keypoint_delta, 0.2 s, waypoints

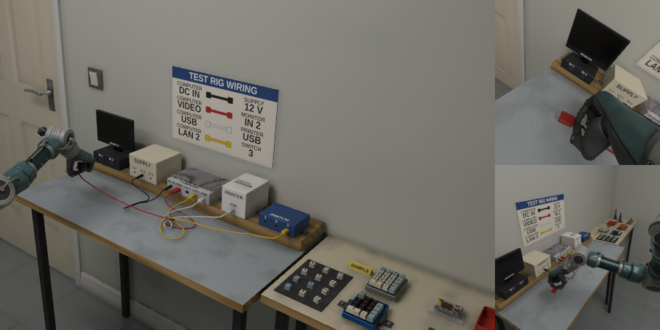R -564 815 1738, -16 98 10, 50 -1 87, 0, tips 17 38 106, 19 51 108, 7 45 63, -11 43 56, -22 42 51. Base. Camera 903, 2 39 92, 100 -5 0

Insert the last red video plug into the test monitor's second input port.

R494501505500500508514500508t504522485i504480484m500500500r500501499l500500500 B500500500
